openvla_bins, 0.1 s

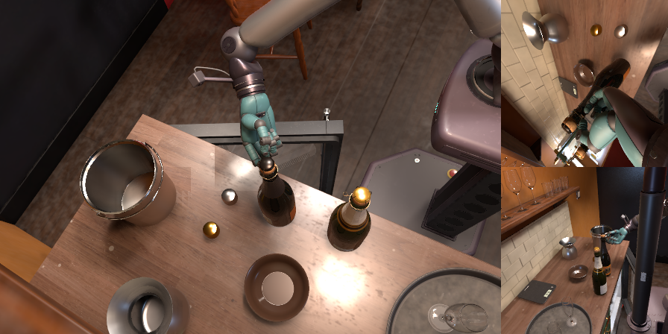R 32 -13 714, 37 74 -55, -7 62 78, 6, tips 18 32 106, 18 62 108, 7 43 74, -10 41 66, -21 39 59. Camera 1855, -14 -38 -92

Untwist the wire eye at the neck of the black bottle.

128 129 127 128 132 127 16 128 128 128 128 128 128 128 128 128 128 128 128 128 128 128
